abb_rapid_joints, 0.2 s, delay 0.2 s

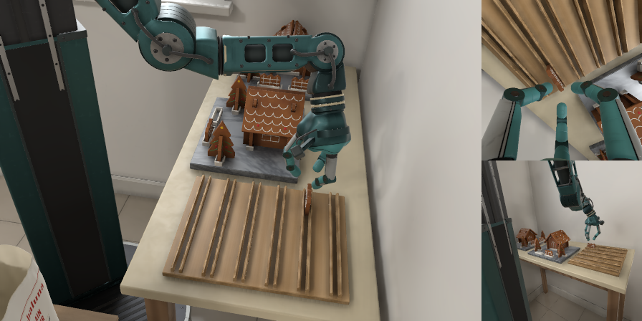R joints -61 32 60 -31 -84 -106, 343 404 94, -14 1 -99, -97 21 14, 36, tips 0 -26 153, 23 13 153, -23 13 153. Torso joints 756. Base. Camera 823 -107 658, -64 45 -62, 54 84 5
MoveAbsJ [-61.5,31.9,59.9,-31.2,-83.6,-105.5], vmax, fine, tool0;
g_MoveTo 36.3;
Set_thumb [0.0,-26.2,152.9];
Set_index [23.0,13.3,152.8];
Set_middle [-23.0,13.3,152.7];
Set_torso [756.1];
Set_base [0.0,0.0,0.0];

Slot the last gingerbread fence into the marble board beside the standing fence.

MoveAbsJ [-60.2,34.1,51.0,-32.1,-76.6,-103.0], vmax, fine, tool0;
g_MoveTo 36.1;
Set_thumb [0.0,-26.0,152.9];
Set_index [23.1,13.5,152.9];
Set_middle [-23.4,13.7,152.3];
Set_base [-0.2,0.0,0.0];
